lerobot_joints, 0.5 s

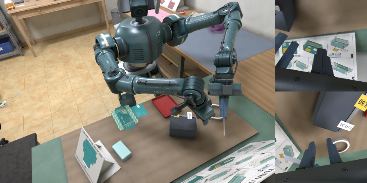R joints 94 9 -80 50 101 -88 -49, 591 -8 113, -1 34 -94, -100 -2 0, 26. L joints 120 25 -123 87 99 -37 31, 621 67 130, 55 -33 -76, 52 85 0, 0. Torso joints 254. Base. Camera 925 -386 693, -70 26 -66, 42 90 -9
{"right_j1.pos": 93.9, "right_j2.pos": 9.0, "right_j3.pos": -79.5, "right_j4.pos": 50.3, "right_j5.pos": 101.0, "right_j6.pos": -88.1, "right_j7.pos": -48.6, "right_grip.pos": 24, "left_j1.pos": 119.9, "left_j2.pos": 25.5, "left_j3.pos": -123.3, "left_j4.pos": 87.4, "left_j5.pos": 98.6, "left_j6.pos": -37.0, "left_j7.pos": 30.6, "left_grip.pos": 0, "t1.pos": 253.6, "forward.pos": 0.0, "left.pos": 0.0, "turn_left.pos": 0.0}

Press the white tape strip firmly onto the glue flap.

{"right_j1.pos": 93.9, "right_j2.pos": 9.1, "right_j3.pos": -79.5, "right_j4.pos": 50.6, "right_j5.pos": 100.9, "right_j6.pos": -88.1, "right_j7.pos": -48.4, "right_grip.pos": 24, "left_j1.pos": 120.0, "left_j2.pos": 25.5, "left_j3.pos": -123.3, "left_j4.pos": 87.5, "left_j5.pos": 98.6, "left_j6.pos": -37.0, "left_j7.pos": 30.7, "left_grip.pos": 0, "t1.pos": 253.6, "forward.pos": -40.4, "left.pos": -28.4, "turn_left.pos": 0.1}
